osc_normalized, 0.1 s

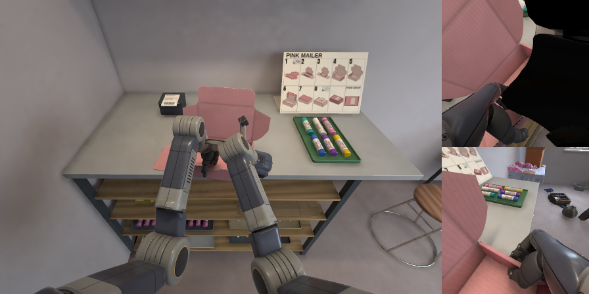R 620 -123 887, 52 12 -85, -2 -99 -15, 8, tips 11 24 123, 21 46 124, 4 46 125, -13 51 121, -28 50 109. L 595 41 895, -15 6 -99, -92 36 17, 58, tips 15 -7 124, 21 -81 125, 4 -80 125, -12 -76 122, -28 -78 109. Base. Head 0 42. Camera 119 1 1426, 74 0 -67, 0 -100 0

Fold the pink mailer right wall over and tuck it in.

[0.000, 0.000, 0.000, 0.000, 0.000, 0.000, 1.00, 0.000, 0.000, 0.000, 0.000, 0.000, 0.000, 0.000, 0.000, 0.000, 0.000, 0.000, 0.000, 0.001, 0.006, 0.006, -0.006, -0.002, 0.083, 0.000, 0.000, 0.000, -0.41, 0.000, 0.000, 0.000, 0.000, 0.000, 0.000, 0.000, 0.000, 0.000, 0.000, 0.000, 0.000, 0.000, 0.000, 0.000, 0.000, 0.000, 0.000, 0.000, 0.000]
